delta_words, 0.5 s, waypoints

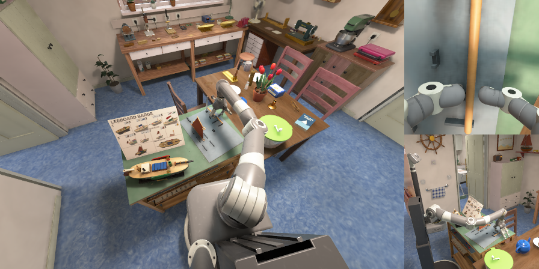R 128 838 773, -5 100 -8, 85 9 52, 15, tips 0 -20 158, 30 124 157, 0 18 160, -30 121 160. Camera 869, 0 82 58, 100 0 0

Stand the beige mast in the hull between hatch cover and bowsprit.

R left 1 down 10 tipaway 0 close 4t500504500i500500500m500496500r500503497
